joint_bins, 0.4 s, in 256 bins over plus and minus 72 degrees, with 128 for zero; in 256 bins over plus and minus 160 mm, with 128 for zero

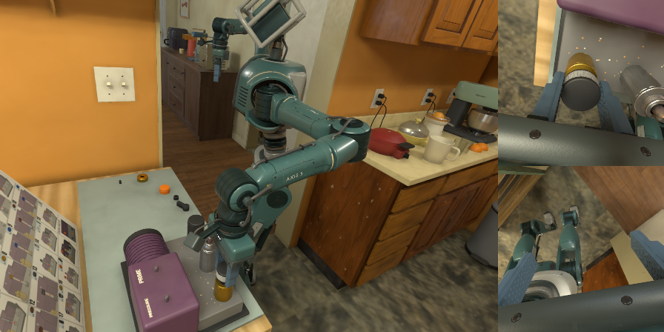R joints 0 123 35 136 -44 86 -125, 251 -244 345, 0 0 -100, 0 -100 0, 110. L joints 85 124 -96 93 92 -80 -1, 139 666 131, 0 0 -100, 49 -87 0, 38. Torso joints 464. Base. Camera 157 1067 604, -8 -88 -47, -99 1 13

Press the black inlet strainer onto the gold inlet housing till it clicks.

128 128 128 128 128 128 128 255 128 128 129 128 128 128 128 121 128 128 128 128
